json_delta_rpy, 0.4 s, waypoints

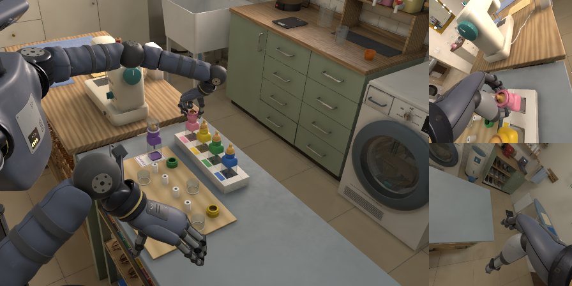R 474 -385 378, 0 0 -100, 100 0 0, 96, tips 15 -12 123, 21 106 124, 4 106 125, -13 107 122, -28 104 102. L 538 495 154, 0 0 -100, 89 -46 0, 39, tips 16 -17 124, 24 -72 125, 7 -71 126, -10 -42 56, -22 -42 51. Base. Camera 507 -902 987, 7 82 -57, 100 -6 4

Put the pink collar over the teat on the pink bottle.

{"right": {"position": {"x": -0.2, "y": -0.3, "z": 0.0}}, "left": {"position": {"x": -0.3, "y": -0.9, "z": -8.1}, "rotation": {"roll": 0.0, "pitch": -0.1, "yaw": 0.0}, "grip": 0.25, "thumb": {"thumb_x": 0.7, "thumb_y": -12.0, "thumb_z": -1.6}, "index": {"index_x": -0.7, "index_y": 5.5, "index_z": -1.0}, "middle": {"middle_x": -0.1, "middle_y": 7.3, "middle_z": -2.0}, "ring": {"ring_x": -0.2, "ring_y": 0.5, "ring_z": 0.6}, "little": {"little_x": 0.6, "little_y": 0.8, "little_z": 0.7}}, "base": {"forward": -0.1, "left": 0.0, "turn_left": 0.0}}
